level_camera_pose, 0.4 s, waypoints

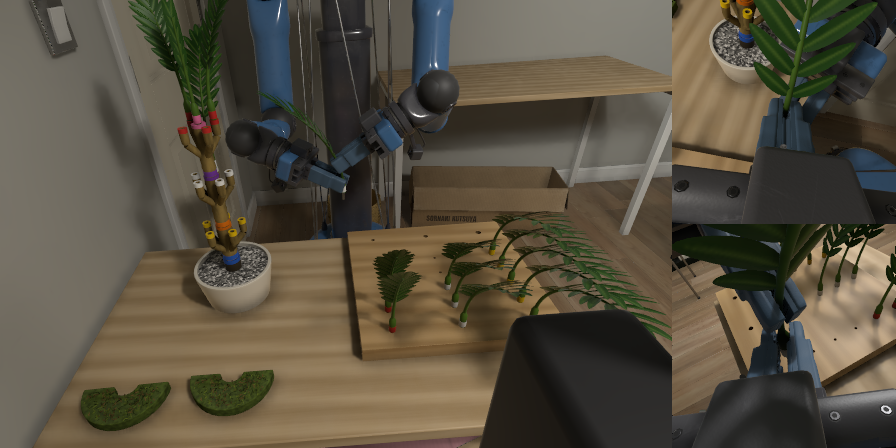R -12 376 730, 88 34 -33, -35 -1 -94, 11. L -12 333 727, -83 55 -9, -10 0 99, 4. Base. Camera 1264, -3 55 84, 100 6 0
R497594432588534467465499406011 L497583432417555491490500599004 B500500500

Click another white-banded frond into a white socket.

R497594432588534467465500406000 L497583432417555492490500599018
